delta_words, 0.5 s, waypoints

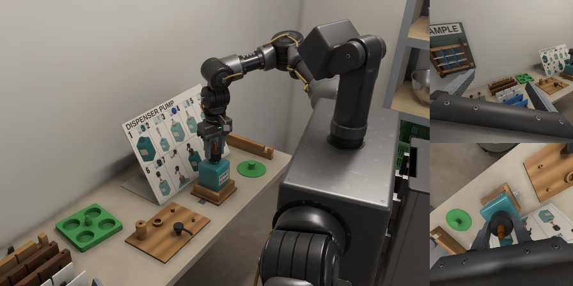R 8 813 1284, 0 100 0, -81 0 -59, 45. L -241 590 503, -56 7 82, 79 36 50, 110. Camera 1758, 1 52 86, 100 -1 0

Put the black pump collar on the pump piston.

R right 0 cw 4 open 11 L near 1
